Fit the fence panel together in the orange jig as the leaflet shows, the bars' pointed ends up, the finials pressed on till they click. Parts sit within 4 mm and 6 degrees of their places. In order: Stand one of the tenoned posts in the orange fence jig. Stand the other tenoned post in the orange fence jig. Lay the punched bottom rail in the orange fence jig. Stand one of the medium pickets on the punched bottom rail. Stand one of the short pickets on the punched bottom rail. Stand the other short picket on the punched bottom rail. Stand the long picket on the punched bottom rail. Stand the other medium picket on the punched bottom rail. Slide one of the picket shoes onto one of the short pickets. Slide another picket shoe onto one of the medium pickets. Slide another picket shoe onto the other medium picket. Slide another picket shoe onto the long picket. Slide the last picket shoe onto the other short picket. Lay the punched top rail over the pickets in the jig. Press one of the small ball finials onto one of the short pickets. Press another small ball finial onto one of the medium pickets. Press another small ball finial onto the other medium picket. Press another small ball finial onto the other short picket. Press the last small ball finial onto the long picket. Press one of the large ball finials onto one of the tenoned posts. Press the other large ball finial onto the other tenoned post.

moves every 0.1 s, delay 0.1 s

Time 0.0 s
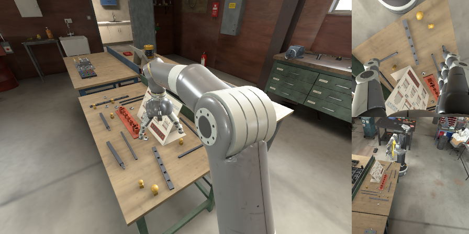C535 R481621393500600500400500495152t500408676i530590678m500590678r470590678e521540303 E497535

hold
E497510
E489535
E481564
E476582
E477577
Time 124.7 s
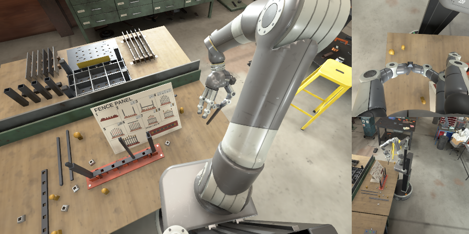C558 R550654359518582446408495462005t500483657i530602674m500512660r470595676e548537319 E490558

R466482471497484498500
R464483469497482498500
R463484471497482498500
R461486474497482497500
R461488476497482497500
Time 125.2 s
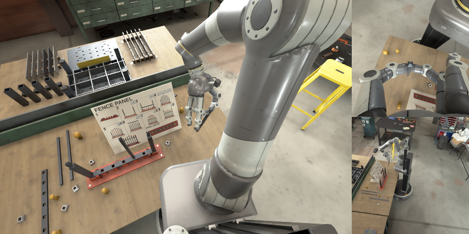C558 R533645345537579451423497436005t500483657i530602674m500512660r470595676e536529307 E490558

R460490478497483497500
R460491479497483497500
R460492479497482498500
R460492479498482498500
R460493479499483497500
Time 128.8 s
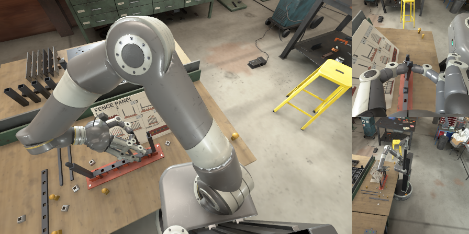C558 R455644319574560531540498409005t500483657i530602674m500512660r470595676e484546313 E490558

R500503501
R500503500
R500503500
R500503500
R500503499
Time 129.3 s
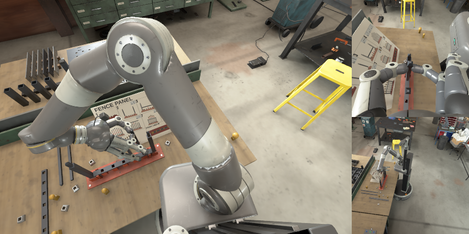C558 R455646320574560531540498408005t500483657i530602674m500512660r470595676e483547314 E490558

R500503500
R500504501
R501504501500501501500
R501503501
R500504500
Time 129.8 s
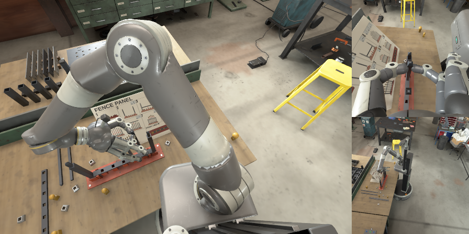C558 R455648320573561531540498408005t500483657i530602674m500512660r470595676e482548315 E490558

R500505500499500500500
R500505500
R500504500
R500504499
R500504499
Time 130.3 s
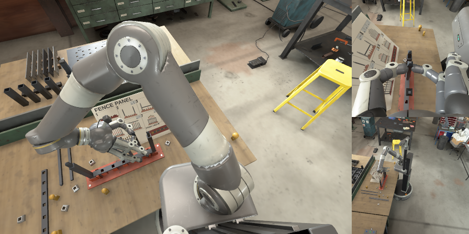C558 R455651320574561530540497408005t500483657i530602674m500512660r470595676e481550317 E490558

R500505500
R500505500
R500504500
R500504500
R501505500
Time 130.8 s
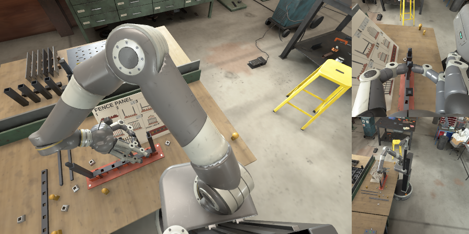C558 R455654320574561530540497408005t500483657i530602674m500512660r470595676e480551318 E490558

R500505500
R500504500
R500504499t500514491m500477486
R500505499
R500504500
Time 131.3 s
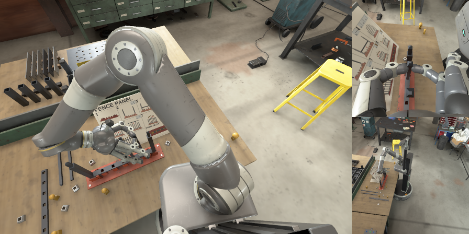C558 R455657320573561530540497408005t500483657i530602674m500512660r470595676e479553319 E490558

R500502500
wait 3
Rt500507496i500503498m500488494
Rt500500501i500501500m500499500
Rt500498500m500501500
Rt500497500m500502500
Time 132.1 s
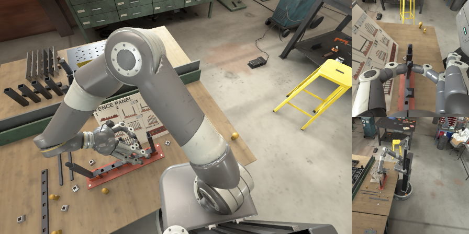C558 R455658320573561530540497408007t500482657i530602674m500513661r470595676e478554320 E490558

Rt500496499m500503499
Rt500492500i500507496m500509499r500509496
Ri500513491m500509499r500517491
R499495500500501500500t500497501i500516489m500506500r500517490
R496488499500503502500i500514489r500516489
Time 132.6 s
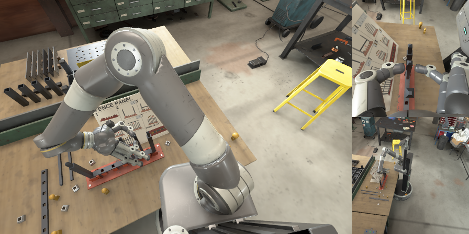C558 R455658320573561530539497408023t500475657i530610669m500522659r470606671e478554320 E490558

R494478499499507504500i500510492r500514489e513489500
R493468502498512507500i500507494r500511492
R496462511497516509500r500507494
R502461522497519511500
R503467532497522513500i500502498r500500499
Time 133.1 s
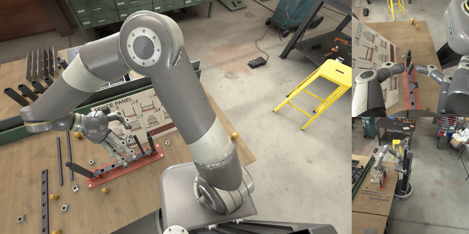C558 R452643323570571513520498402024t500475658i530623659m500523660r470623658e488547319 E490558

R500476541497523514500i500502498r500505496
R495486548498522513500r500505496e526502518
R490492552499522513500
R487498554500522514500i500503497
R484502555501522515500
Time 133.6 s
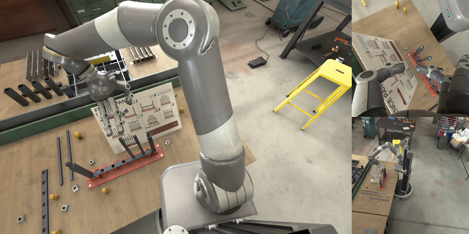C558 R449633347548586484479494403024t500475658i530622659m500523660r470624658e504544325 E490558

R482507555502521514500
R479510555502520514500
R476513553503519514500e505526527
R475516551503519513500
R473519549503517512500
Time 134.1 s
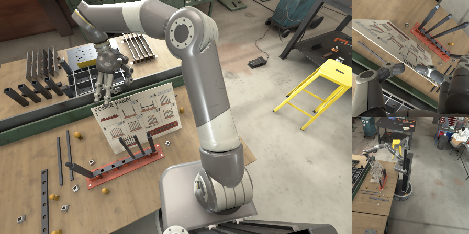C558 R437638376516595474445486418024t500475658i530622659m500523660r470624657e508555339 E490558

R470521547504516512500
R470526543505516512500
R473532539505516511500
R479537529504514510500
R487538516504511509500
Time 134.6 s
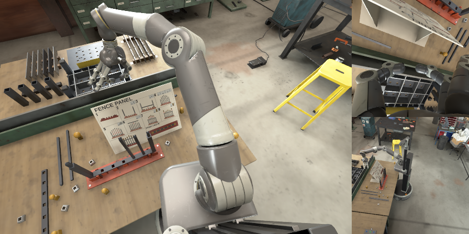C558 R422652401489597478425478438024t500475658i530622659m500523660r470624657e504572350 E490558

R495537506504508507500e521509511
R498535501503506506500
R497535500502504504500
R497535499
R499534498
